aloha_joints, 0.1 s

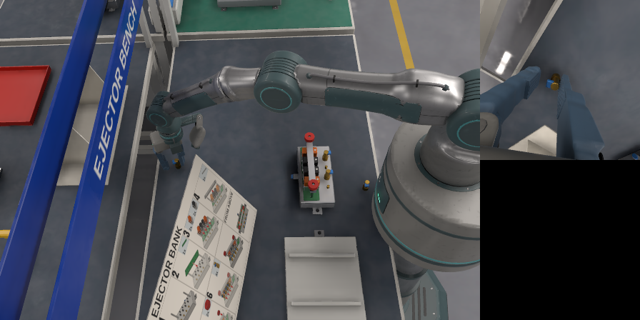R joints 7 88 38 0 54 -128, 761 -89 29, 0 0 -100, -86 -51 0, 35. Torso joints 427. Base. Camera 359 660 1227, 15 -54 -83, -98 -18 -6
[0.122, 1.532, 0.668, 0.003, 0.940, -2.235, 0.38, 0.427, 0.000, 0.000, 0.000]

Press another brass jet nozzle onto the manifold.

[0.123, 1.526, 0.682, 0.010, 0.928, -2.240, 0.11, 0.427, 0.000, 0.000, 0.000]
